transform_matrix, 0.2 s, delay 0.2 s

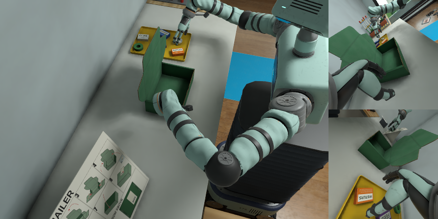R 543 -303 904, 14 -4 -99, 31 95 1, 79, tips 13 -6 104, 18 85 105, 3 85 105. L 478 187 943, -8 -4 -100, -41 91 0, 40, tips 13 -13 104, 17 -66 105, 3 -66 105. Base. Camera 326 817 1812, 16 -58 -80, -96 -27 1
right matrix: -0.941 0.308 0.142 0.543 0.306 0.951 -0.039 -0.303 -0.147 0.006 -0.989 0.904; gripper: 0.079; thumb: 0.013 -0.006 0.104; index: 0.018 0.085 0.105; middle: 0.003 0.085 0.105
left matrix: -0.906 -0.415 -0.079 0.478 -0.414 0.910 -0.035 0.187 0.087 0.001 -0.996 0.943; gripper: 0.040; thumb: 0.013 -0.013 0.104; index: 0.017 -0.066 0.105; middle: 0.003 -0.066 0.105
base: 0.000 0.000 0.000

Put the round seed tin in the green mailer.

right matrix: -0.927 0.347 0.142 0.574 0.342 0.938 -0.055 -0.377 -0.152 -0.003 -0.988 0.882
left matrix: -0.906 -0.415 -0.080 0.477 -0.413 0.910 -0.035 0.186 0.087 0.001 -0.996 0.943; thumb: 0.012 -0.013 0.104; middle: 0.003 -0.065 0.105
